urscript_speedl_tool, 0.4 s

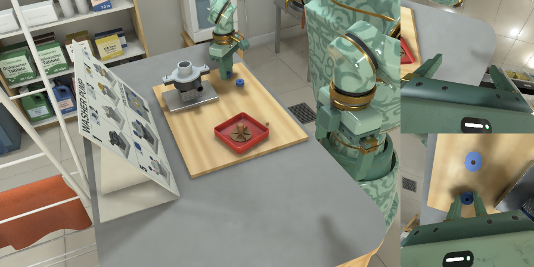R 17 631 1015, 0 100 1, -56 1 -83, 27. L 208 489 473, 0 100 0, 31 0 -95, 110. Base. Camera 658, -8 66 75, 99 11 0

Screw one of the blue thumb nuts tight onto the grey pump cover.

speedl(in_tool([-0.001, 0.001, -0.009, 0.00, 0.00, 0.00]), a=5) # right
rq_move(254) # right
speedl(in_tool([0.000, 0.000, 0.000, 0.00, 0.00, 0.00]), a=5) # left
rq_move(0) # left
set_base([0.000, 0.000, 0.000])
